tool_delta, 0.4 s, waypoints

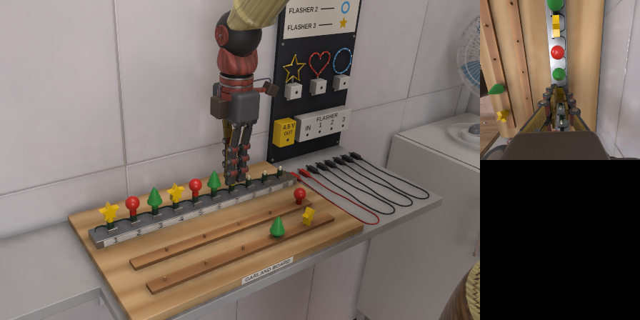R 5 436 819, 0 100 0, -57 0 82, 11. Camera 518, 2 45 89, 100 -5 0

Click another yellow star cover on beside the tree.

R501500497500500500519
